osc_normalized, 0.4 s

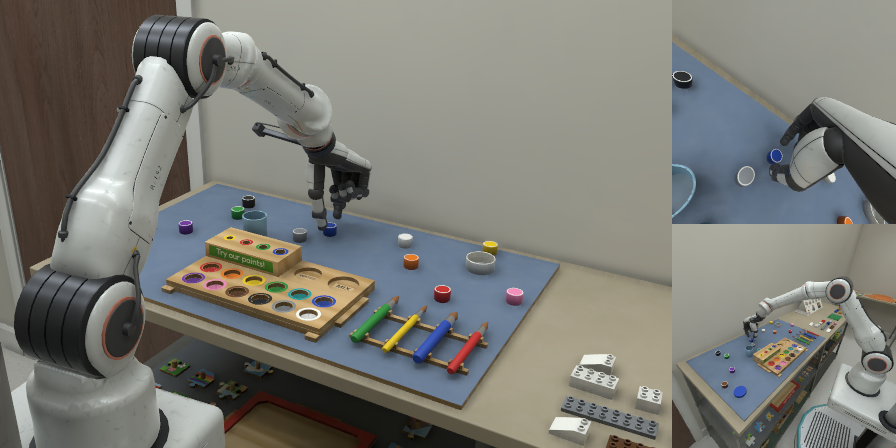R 812 22 53, -1 0 -100, 99 -11 -1, 24, tips 21 35 177, 22 98 178, 9 62 105, -14 57 94, -31 56 84. Base. Camera -509 -580 677, 84 37 -41, 41 -91 1

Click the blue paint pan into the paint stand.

[0.002, -0.005, -0.091, 0.000, 0.000, 0.000, 0.78, -0.001, 0.046, 0.000, 0.002, -0.030, -0.001, 0.000, 0.000, 0.000, 0.000, 0.000, 0.000, 0.000, 0.000, 0.000, 0.000, 0.000, 0.000]
